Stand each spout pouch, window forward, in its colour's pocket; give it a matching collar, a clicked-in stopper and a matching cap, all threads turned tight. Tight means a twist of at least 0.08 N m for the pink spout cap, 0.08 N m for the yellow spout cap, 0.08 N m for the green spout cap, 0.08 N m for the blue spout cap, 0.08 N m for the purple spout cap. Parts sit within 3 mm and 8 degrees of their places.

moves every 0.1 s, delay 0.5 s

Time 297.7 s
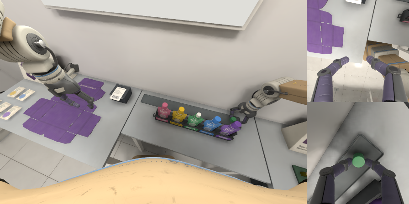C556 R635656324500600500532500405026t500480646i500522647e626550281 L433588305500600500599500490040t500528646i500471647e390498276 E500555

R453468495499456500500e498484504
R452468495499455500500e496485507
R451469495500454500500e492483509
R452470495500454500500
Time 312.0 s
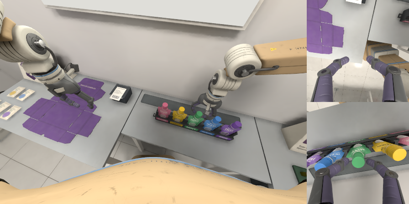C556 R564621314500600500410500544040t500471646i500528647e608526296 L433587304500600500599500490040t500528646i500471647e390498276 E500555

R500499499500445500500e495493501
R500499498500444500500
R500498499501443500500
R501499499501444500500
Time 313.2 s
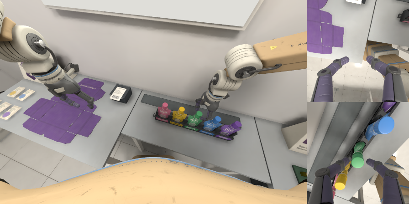C556 R564621314500600500543500410039t500472646i500528647e605520296 L433588305500600500599500490040t500528646i500471647e390498276 E500555

R501499498500498500500
hold
R500499499t500506500i500495500
hold
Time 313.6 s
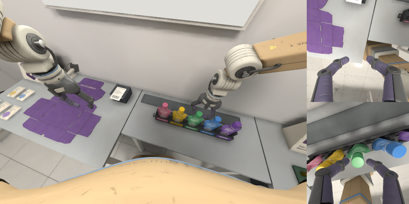C556 R564621315500600500584500446039t500472646i500528647e605520296 L433587305500600500599500490040t500528646i500471647e390498276 E500555

R499499499500501500500t500506500i500495500
R499499499500502500500t500506500i500495500
R500499499500504500500t500506500i500495500
R500499499500513500500t500501500i500499500
R501499498500524500500t500509496i500486495
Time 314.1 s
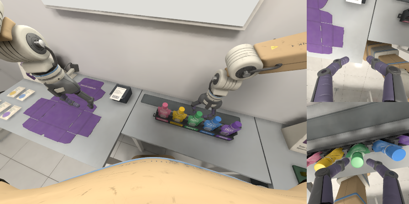C556 R564621315500600500585500448035t500474646i500526647e605520296 L433587305500600500599500490040t500528646i500471647e390498276 E500555

R501499499501538500500t500517492i500474488
R500499499501548500500t500524489i500465483
R500499499500553500500
R500498498499555500500
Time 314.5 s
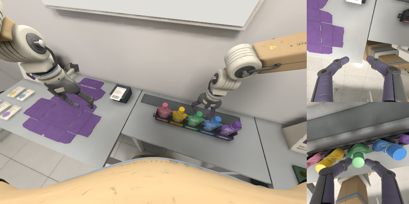C556 R564621315500600500583500444026t500480647i500523647e605520296 L433587305500600500599500490040t500528646i500471647e390498276 E500555

R500498499500555500500e500504501
R500499499500554500500
R500499499500555500500
R500499499500555500500
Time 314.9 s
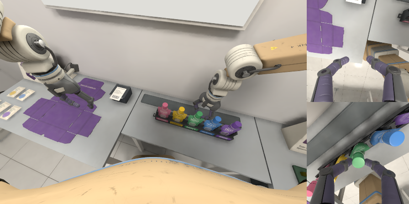C556 R564621315500600501549501413023t500481646i500521646e606522296 L433587305500600500599500490040t500528646i500471647e390498276 E500555

R500499498500555500500e499505501
R501498498500553500500
R500498499499548500500
R500498499499542500500
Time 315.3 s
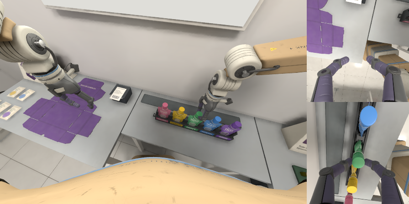C556 R564622315500600501466500406023t500481646i500521646e607525296 L433588304500600500599500490040t500528646i500471647e390499276 E500555

R500499499500534500500
R500499499500530500500
R500499498500526500500
R500499498500526500500e498500501
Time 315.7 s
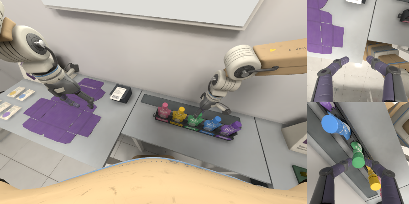C556 R564621314500600501415501447023t500481646i500521646e608527296 L433588304500600500599500490040t500528646i500471647e390498276 E500555

R500499499500526500500
R500498499500526500500e496493501
R501498499500526500500
R501498499500525500500
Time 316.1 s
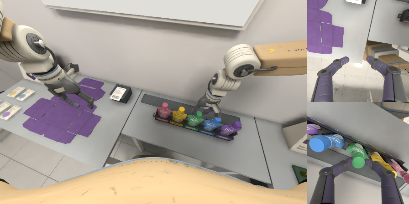C556 R564622315500600500400500502023t500481646i500521646e608529296 L433587305500600500599500490040t500528646i500471647e390498276 E500555

R500498499500519500500
R500499499500494500500
hold
hold
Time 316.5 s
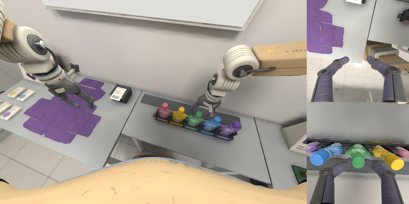C556 R564622314500600500407501537023t500481646i500521646e608528296 L433588304500600500599500490040t500528646i500471647e390499276 E500555

hold
hold
Rt500515494i500477491
Rt500504499i500494499
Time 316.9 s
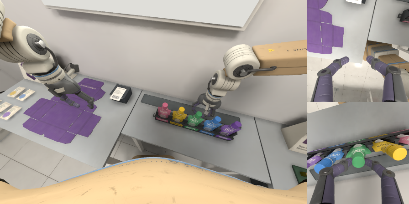C556 R564622315500600500413501550023t500481646i500521646e608528296 L433588304500600500599500490040t500528646i500471647e390499276 E500555

Rt500498500i500501500
R500497498t500497500i500503500
R501488498t500493500i500506500
R503478496t500479500i500520500e504483495
R507467491t500481500i500518500e506472490
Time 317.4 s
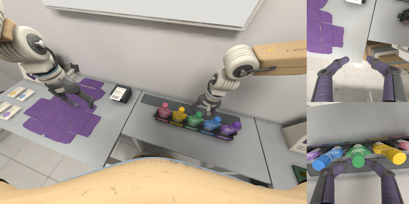C556 R564622315500600500410501544023t500481646i500521646e608528296 L433588305500600500599500490040t500528646i500471647e390499276 E500555

R512462485t500487500i500513500e512468484
R514462482e515470480
R515465482i500501500e513471479
R512472485e510478482
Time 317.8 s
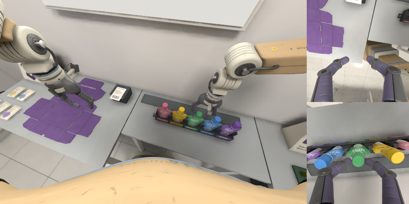C556 R565619314500600500410500544033t500475646i500525646e608527296 L433588305500600500599500490040t500528646i500471647e390499276 E500555

R508481490
R505490494
R502495497
R500498498
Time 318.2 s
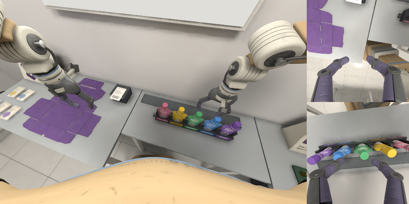C556 R570603308500600500410500544065t500459646i500540647e615512287 L433588305500600500599500490040t500528646i500471647e390499276 E500555

hold
hold
hold
hold
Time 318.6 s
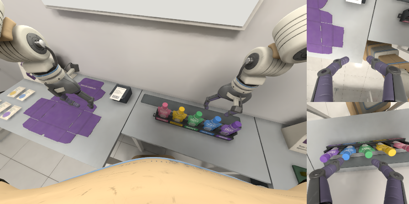C556 R572598306500600500410500544065t500459646i500540647e617509284 L433587305500600500599500490040t500528646i500471647e390498276 E500555

hold
hold
hold
hold
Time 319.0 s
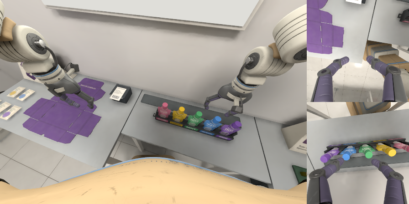C556 R572598305500600499410501544065t500459646i500540647e617509284 L433587305500600500599500490040t500528646i500471647e390498276 E500555

hold
hold
hold
hold
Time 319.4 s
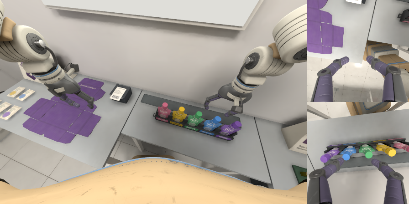C556 R572598305500600499410501544065t500459646i500540647e617509284 L433587305500600500599500490040t500528646i500471647e390498276 E500555

done
